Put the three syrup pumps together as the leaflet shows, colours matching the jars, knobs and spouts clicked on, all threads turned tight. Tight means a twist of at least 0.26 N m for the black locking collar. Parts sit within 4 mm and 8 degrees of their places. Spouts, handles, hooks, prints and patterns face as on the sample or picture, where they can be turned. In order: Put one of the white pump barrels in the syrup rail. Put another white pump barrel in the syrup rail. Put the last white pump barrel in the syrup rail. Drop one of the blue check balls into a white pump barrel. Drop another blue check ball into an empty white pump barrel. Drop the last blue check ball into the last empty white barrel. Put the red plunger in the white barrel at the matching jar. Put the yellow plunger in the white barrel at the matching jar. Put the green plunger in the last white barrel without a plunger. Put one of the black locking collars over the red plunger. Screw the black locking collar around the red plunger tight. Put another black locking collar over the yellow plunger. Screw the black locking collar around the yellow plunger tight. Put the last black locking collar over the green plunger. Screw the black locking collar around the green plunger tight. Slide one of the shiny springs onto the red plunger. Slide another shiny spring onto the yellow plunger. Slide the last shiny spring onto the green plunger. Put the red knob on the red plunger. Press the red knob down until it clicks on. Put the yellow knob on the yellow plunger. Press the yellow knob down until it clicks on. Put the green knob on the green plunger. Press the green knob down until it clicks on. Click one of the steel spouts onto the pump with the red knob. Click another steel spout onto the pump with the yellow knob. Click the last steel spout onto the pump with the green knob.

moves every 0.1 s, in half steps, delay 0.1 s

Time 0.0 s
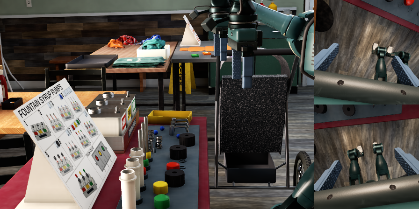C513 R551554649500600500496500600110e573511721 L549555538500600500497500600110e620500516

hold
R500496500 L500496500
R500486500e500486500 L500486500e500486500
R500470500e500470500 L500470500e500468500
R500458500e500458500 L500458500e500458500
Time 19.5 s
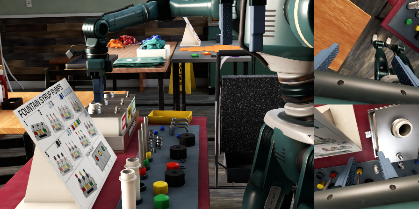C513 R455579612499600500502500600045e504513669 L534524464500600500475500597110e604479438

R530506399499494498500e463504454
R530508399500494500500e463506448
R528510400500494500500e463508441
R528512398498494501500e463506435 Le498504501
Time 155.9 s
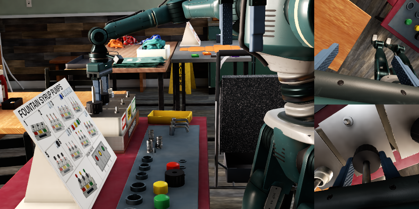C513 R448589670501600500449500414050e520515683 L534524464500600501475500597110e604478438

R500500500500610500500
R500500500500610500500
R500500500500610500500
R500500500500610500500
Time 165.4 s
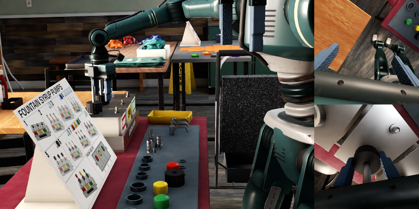C513 R449591670500600500577500436050e520515683 L534524464500600501475499597110e604479438

R500500500500488500500
hold
hold
R500500500500492500490
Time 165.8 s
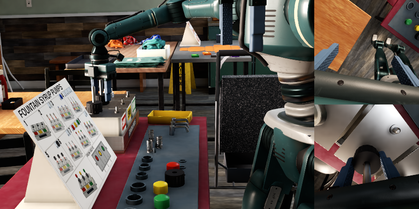C513 R449591670500600500578500438050e520515683 L534524464500600501475499597110e604479438

hold
R500500500500468500500
R500500500500424500500
R500500500500394500500e496492500
R500500500500388500500
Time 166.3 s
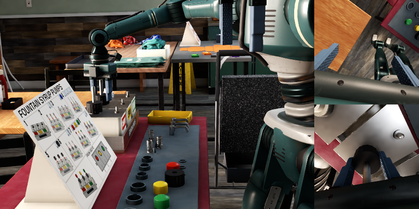C513 R449591670500600499595500470049e520514683 L534524464500600501475499597110e604479438

R500500500500390500500
R500500500500392500500
R500500500500416500511
R500500500500458500500
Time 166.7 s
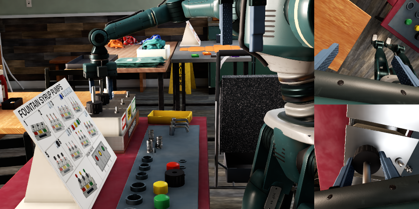C513 R448590670500600500587500549049e520514683 L534524464500600501475499597110e604479438

hold
hold
R501484502500510500500
R499456509500526500500
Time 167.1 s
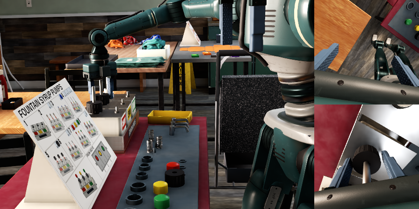C513 R449590670500600500582500557060e520514683 L534524464500600501475499597110e604479438

R499452509500548500466
R500476504500572500500
R498496501500566500500
R500502500500534500500
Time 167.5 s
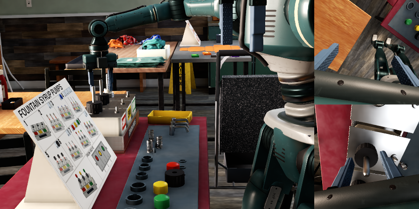C513 R448583672500600499598500519045e521513684 L534524464500600501475499597110e604479438

hold
R500500500
hold
hold
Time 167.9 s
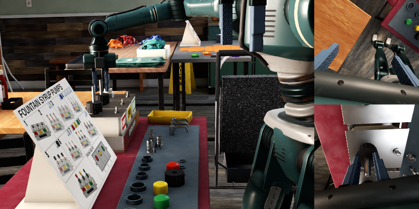C513 R448583672500600499599500511026e521513684 L534524464500600501475500597110e604479438

hold
R500500500500494500500
R500500500500490500481
hold
hold
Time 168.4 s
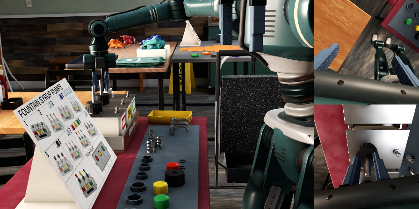C513 R448583672500600499599500515021e521513684 L534524464500600501475499597110e604479438

hold
hold
hold
R500500500500498500500
R500500500500488500500
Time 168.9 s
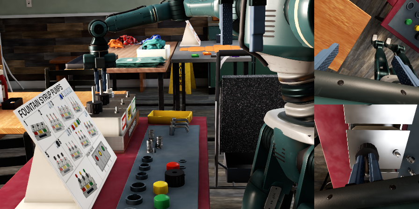C513 R448583672500600499599500516011e521513684 L534524464500600501475499597110e604479438

R500500500500480500500
R500500500500486500500
R500500500500494500540
R500500500500498500540
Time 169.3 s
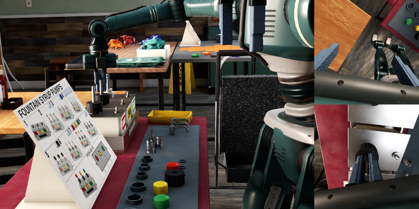C513 R448583672500600499597500525011e521513684 L534524464500600501475499597110e604479438

R500500500500500500540
R500500500500500500540
R500500500500500500533
hold
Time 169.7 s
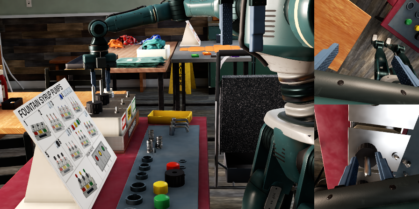C513 R448583672500600499597500526045e521513684 L534524464500600501475499597110e604479438

hold
hold
R500504500500498500500
R500524496500484500500
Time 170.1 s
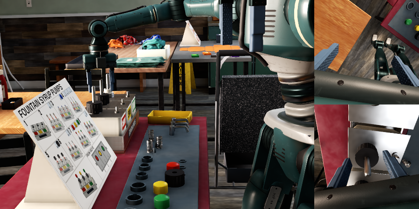C513 R448583672500600499597500526065e521513684 L534524464500600501475499597110e604479438

R502542489500466500494e487504494
R501532491500442500500e494500496
R499510498500422500500e499500498
R500500500500412500500
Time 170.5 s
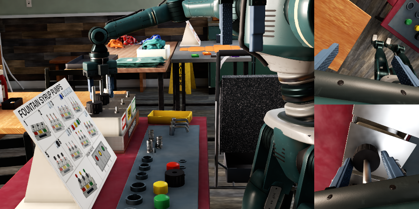C513 R448589670500600499582500557059e520514683 L534524464500600501475500597110e604478438

R500500500500412500500
R500500500500412500500
R501500502500412500500
R500500500500412500500
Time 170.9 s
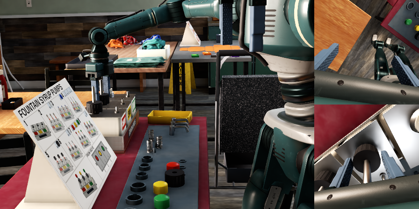C513 R449589670500600499529500596059e520515683 L534524464500600501475499597110e604478438

R500500500500412500500
R500500500500410500500e496494500
R501500502500418500500
R500500500500450500500
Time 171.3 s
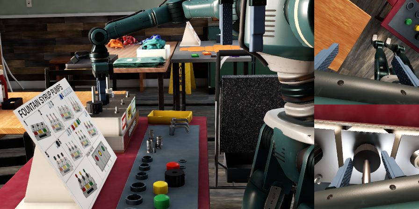C513 R449589670500600499463501593059e520514683 L534524464500600501475499597110e604479438

R500500500500482500500
hold
R500500500500500500487
hold
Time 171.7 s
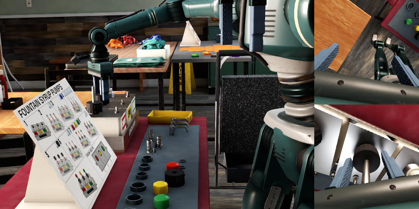C513 R449589670500600499449501586059e520514683 L534524464500600501475499597110e604479438

hold
R500500500
R500500500500508500500
R500500500500548500493
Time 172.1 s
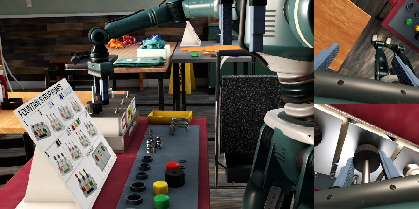C513 R449589670500600499450501587050e520514683 L534524464500600501475499597110e604479438

R500500500500588500504
R500500500500606500500
R500500500500610500500
R500500500500614500500e496494500
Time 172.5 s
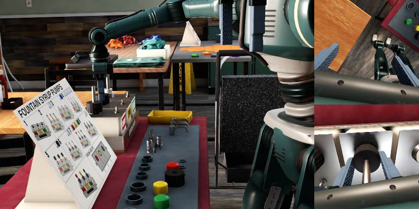C513 R449589670500600500510500599051e520515683 L534524464500600501475500597110e604479438

R498500501500608500500
R500500500500572500500
hold
R500500500500510500500
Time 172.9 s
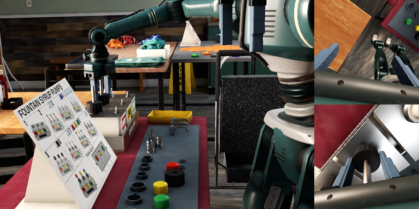C513 R449589670500600500563500577051e520514683 L534524464500600501475499597110e604479438

hold
R500500500500506500500
R500500500500498500500
R500500500500490500500
R500500500500488500500
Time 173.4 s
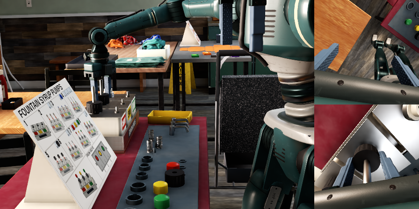C513 R449589670500600500562500578050e520514683 L534524464500600501475499597110e604479438

hold
hold
R500500500500520500500
R500500500500538500510
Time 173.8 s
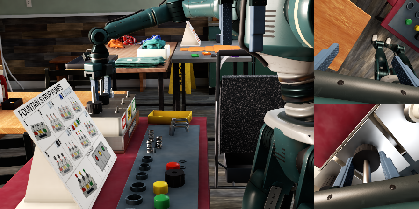C513 R449589670500600500564500577050e520514683 L534524464500600501475499597110e604479438

R500500500500532500500
hold
hold
R500498500
